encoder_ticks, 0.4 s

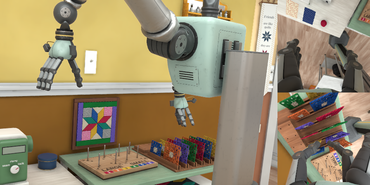R joints 86 71 -108 110 -78 -10 -18, 388 -430 223, -11 -10 -99, -83 56 4, 18, tips 0 -19 145, 23 102 129, 0 17 146, -23 103 129. L joints 11 124 -7 130 -71 29 -141, 341 444 484, 0 0 -100, 0 -100 0, 126, tips 0 76 145, 23 -74 147, 0 -74 147, -23 -74 147. Torso joints 930. Base. Camera -561 1167 635, 61 -78 -14, -77 -63 8
3023,2857,814,3297,1164,1939,1845,18,0,-19,145,23,102,129,0,17,146,-23,103,129,2177,3461,1965,3522,1237,2378,440,126,0,76,145,23,-74,147,0,-74,147,-23,-74,147,930,0,0,2048

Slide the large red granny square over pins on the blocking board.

2994,2873,821,3261,1153,1972,1996,18,0,-18,145,23,103,129,0,17,146,-23,103,129,2177,3461,1965,3521,1237,2377,440,126,0,76,145,23,-74,147,0,-74,147,-23,-74,147,930,0,0,2048
